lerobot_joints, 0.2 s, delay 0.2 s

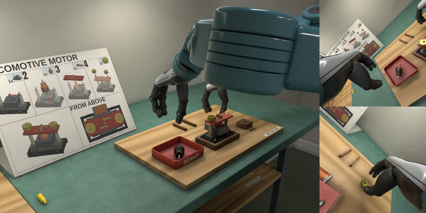R joints 102 23 -114 92 53 -64 93, 587 -106 64, 0 0 -100, 99 -15 0, 39, tips 15 20 124, 24 74 126, 7 73 125. L joints 115 56 -109 113 66 -58 58, 536 232 171, 0 0 -100, -99 15 0, 42, tips 15 -18 124, 24 -75 125, 7 -75 125. Torso joints 295. Base. Camera 114 822 472, 57 -74 -36, -79 -61 1
{"right_j1.pos": 101.8, "right_j2.pos": 22.6, "right_j3.pos": -113.7, "right_j4.pos": 91.6, "right_j5.pos": 53.0, "right_j6.pos": -64.4, "right_j7.pos": 93.2, "right_grip.pos": 40, "right_thumb_x.pos": 15.1, "right_thumb_y.pos": 19.5, "right_thumb_z.pos": 124.4, "right_index_x.pos": 24.0, "right_index_y.pos": 73.8, "right_index_z.pos": 125.5, "right_middle_x.pos": 6.7, "right_middle_y.pos": 73.0, "right_middle_z.pos": 125.4, "left_j1.pos": 115.1, "left_j2.pos": 55.7, "left_j3.pos": -109.4, "left_j4.pos": 113.3, "left_j5.pos": 66.2, "left_j6.pos": -58.4, "left_j7.pos": 57.5, "left_grip.pos": 44, "left_thumb_x.pos": 15.2, "left_thumb_y.pos": -18.5, "left_thumb_z.pos": 124.4, "left_index_x.pos": 23.7, "left_index_y.pos": -75.4, "left_index_z.pos": 125.2, "left_middle_x.pos": 6.6, "left_middle_y.pos": -75.5, "left_middle_z.pos": 125.1, "t1.pos": 295.4, "forward.pos": 0.0, "left.pos": 0.0, "turn_left.pos": 0.0}

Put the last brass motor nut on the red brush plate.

{"right_j1.pos": 98.9, "right_j2.pos": 21.9, "right_j3.pos": -114.3, "right_j4.pos": 90.7, "right_j5.pos": 50.0, "right_j6.pos": -63.7, "right_j7.pos": 95.1, "right_grip.pos": 37, "right_thumb_x.pos": 15.5, "right_thumb_y.pos": 21.4, "right_thumb_z.pos": 124.0, "right_index_x.pos": 23.6, "right_index_y.pos": 72.6, "right_index_z.pos": 125.1, "right_middle_x.pos": 6.6, "right_middle_y.pos": 72.6, "right_middle_z.pos": 125.0, "left_j1.pos": 115.1, "left_j2.pos": 55.7, "left_j3.pos": -109.4, "left_j4.pos": 113.3, "left_j5.pos": 66.2, "left_j6.pos": -58.4, "left_j7.pos": 57.6, "left_grip.pos": 44, "left_thumb_x.pos": 14.9, "left_thumb_y.pos": -19.0, "left_thumb_z.pos": 124.4, "left_index_x.pos": 23.7, "left_index_y.pos": -75.0, "left_index_z.pos": 125.2, "left_middle_x.pos": 6.6, "left_middle_y.pos": -75.5, "left_middle_z.pos": 125.0, "t1.pos": 295.3, "forward.pos": -0.1, "left.pos": 0.0, "turn_left.pos": 0.0}
